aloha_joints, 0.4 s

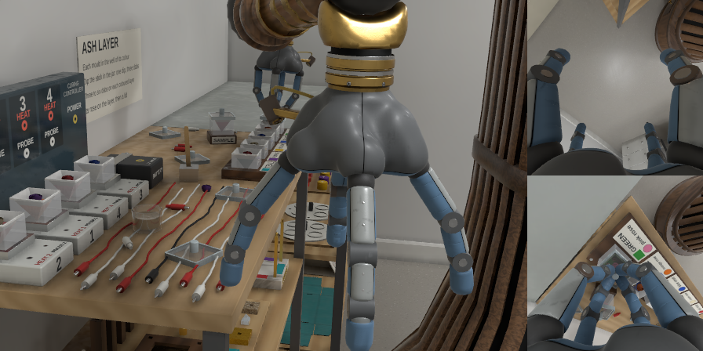R joints 92 90 -133 115 70 -45 -53, 413 -550 82, 9 7 -99, 14 99 8, 9, tips 0 -14 178, 14 0 178, 0 14 178, -14 0 178. L joints -5 51 96 114 -52 -100 -18, 335 653 140, 0 0 -100, 0 -100 0, 195, tips 0 110 179, 110 0 179, 0 -110 179, -110 0 179. Torso joints 481. Camera 407 1224 399, 2 -96 -27, -100 -2 3
[-0.086, 0.888, 1.679, 1.991, -0.900, -1.752, -0.309, 1.00, 0.000, 0.110, 0.179, 0.110, 0.000, 0.179, 0.000, -0.110, 0.179, -0.110, 0.000, 0.179, 1.611, 1.576, -2.324, 2.004, 1.214, -0.782, -0.919, 0.04, 0.000, -0.014, 0.178, 0.014, 0.000, 0.178, 0.000, 0.014, 0.178, -0.014, 0.000, 0.178, 0.481]

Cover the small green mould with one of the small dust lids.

[-0.086, 0.888, 1.679, 1.992, -0.900, -1.753, -0.310, 1.00, 0.000, 0.110, 0.179, 0.110, 0.000, 0.179, 0.000, -0.110, 0.179, -0.110, 0.000, 0.179, 1.531, 1.575, -2.329, 1.986, 1.204, -0.880, -0.844, 0.00, 0.000, -0.012, 0.177, 0.011, 0.000, 0.177, 0.000, 0.011, 0.177, -0.011, 0.000, 0.177, 0.481]
